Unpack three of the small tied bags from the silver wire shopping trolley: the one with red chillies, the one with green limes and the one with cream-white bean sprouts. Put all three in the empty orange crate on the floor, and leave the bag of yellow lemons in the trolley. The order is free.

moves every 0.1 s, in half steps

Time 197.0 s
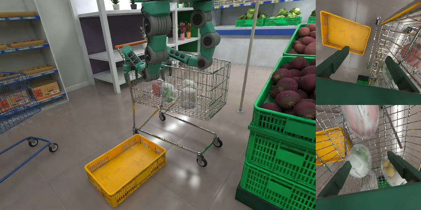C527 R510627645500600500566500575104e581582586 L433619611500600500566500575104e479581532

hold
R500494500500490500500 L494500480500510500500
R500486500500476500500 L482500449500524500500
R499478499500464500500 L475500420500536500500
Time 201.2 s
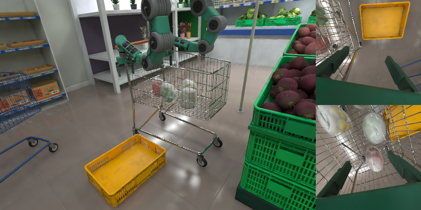C527 R510601646500600500422500438104e581553586 L427597593500600500412500452104e483558520

R500452500e500452500 L500450500e501452499
R500456500e501454499 L500456500e501454499
R500454500e500454500 L500454500e501454499
R500454500e500454500 L500454500e500454500
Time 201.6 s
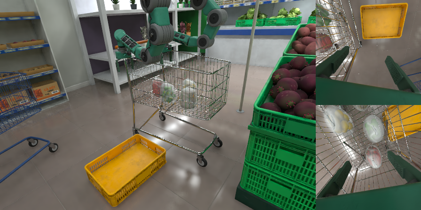C527 R510591646500600500422500437104e581543586 L427588593500600500412500452104e483548520

R500452500e500454500 L500452500e500454500
R500454500e500454500 L499456501e501454499
R500456500e500454500 L500456500e501454499
R500454500e500454500 L500454500e501454499
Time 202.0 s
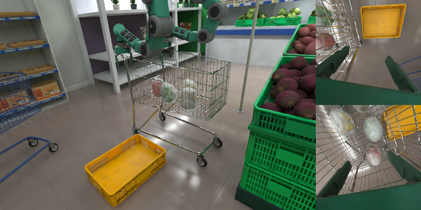C527 R510582646500600500422500437104e581534586 L427579593500600500412500452104e483539520

R500454500e500454500 L500454500e501454499
R500454500e500454500 L500454500e501456499
R500454500e500454500 L500454500e501456499
R500456500e500454500 L500454500e500456500
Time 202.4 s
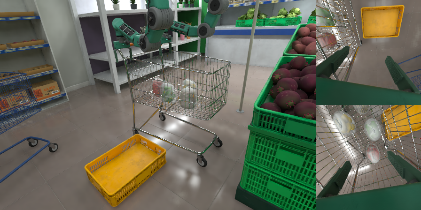C527 R510573645500600500422500437104e581525586 L427569593500600500412500452104e483530520

R500456500e500456500 L500456500e501456499
R500460500e501456499 L500460500e501456499
R500466500e501458499 L500468500e503458497
R500478500e501468499 L500478500e503468497
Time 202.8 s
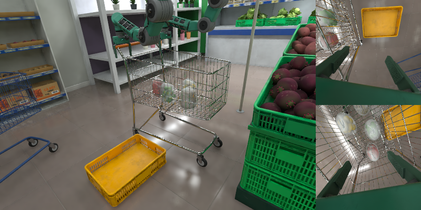C527 R510565646500600500422500437104e581516586 L427561593500600500412500452104e483521520

hold
R500496500 L500496500
hold
hold
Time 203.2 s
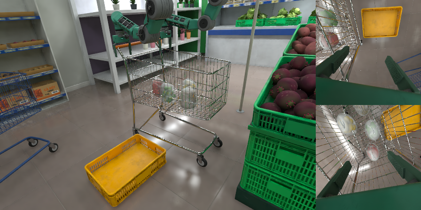C527 R510564645500600500422500437104e581514586 L427560593500600500412500452104e483519520

hold
hold
B500501497
B501503490
B501505482
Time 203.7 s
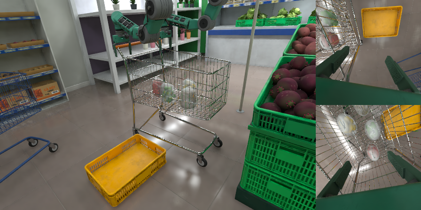C527 R510563646500600500421500438104e581514585 L427560594500600500412500453104e482519520

B501507474
B502509466
B503511459
B503513452
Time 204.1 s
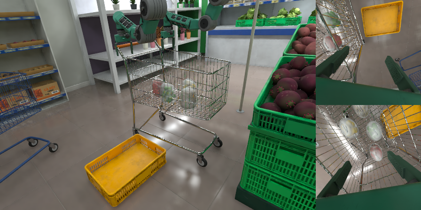C527 R517563645500600500416500446104e581514578 L429560602500600499407500462104e476519524

B504515445
B504516439
B505518434
B505519430
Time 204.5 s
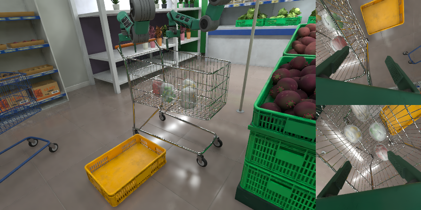C527 R529563643500600500407500463104e580514565 L435560616500600499402500479104e467519531

B505520425
B506520422
B506521421
B506521420
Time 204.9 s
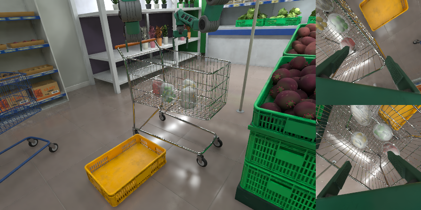C527 R543563637500600500401500485104e575514549 L445560633500600499400500503104e457519542

B506522418
L500500500501500499500 B506522419
B506522419
B506521421
